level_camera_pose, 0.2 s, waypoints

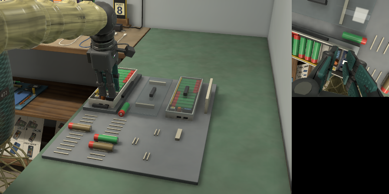R -104 461 988, 6 98 21, -24 22 -95, 23. Camera 541, 1 44 90, 100 -1 0
R474615497506598521476522405023

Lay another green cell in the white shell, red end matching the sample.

R475615482503599512475512404023
